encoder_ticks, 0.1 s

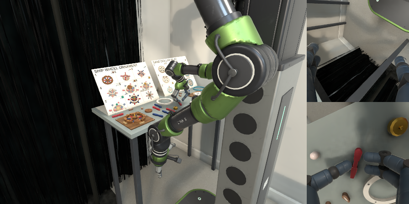R joints -6 -5 93 -36 -102 -71, 412 -247 826, 2 2 -100, 29 96 3, 18, tips 0 -18 130, 12 17 131, -12 17 131. L joints 2 -40 91 1 -43 -72, 177 138 708, 34 -60 -72, -17 71 -68, 126, tips 0 75 145, 12 -74 147, -12 -74 147. Torso joints 731. Base. Camera -269 586 1225, 71 -62 -35, -67 -74 -4
1981,1996,3112,1636,883,1242,18,0,-18,130,12,17,131,-12,17,131,2072,1595,3085,2057,1562,1232,126,0,75,145,12,-74,147,-12,-74,147,731,0,0,2048

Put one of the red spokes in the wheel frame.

1961,1975,3132,1612,908,1191,18,0,-19,130,12,17,131,-12,17,131,2071,1595,3085,2056,1561,1233,126,0,75,145,12,-74,147,-12,-74,147,731,0,0,2048
